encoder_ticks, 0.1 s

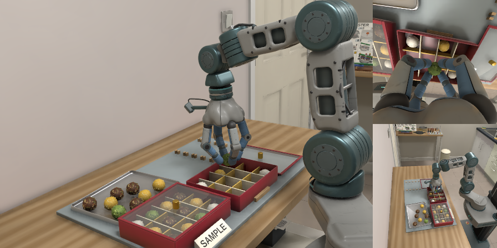R joints 53 -49 1 113 5 71 116, 451 -165 102, -9 -2 -100, -56 -82 7, 28, tips 0 -24 157, 24 0 157, 0 23 158, -23 0 157. Torso joints 523. Base. Camera -87 697 520, 59 -75 -30, -80 -60 -5
2651,1488,2057,3336,2104,2856,3370,28,0,-24,157,24,0,157,0,23,158,-23,0,157,523,0,0,2048

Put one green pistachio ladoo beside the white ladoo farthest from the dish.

2703,1481,2000,3410,2088,2848,3420,13,0,-19,155,15,0,154,0,14,154,-15,0,154,523,0,0,2048
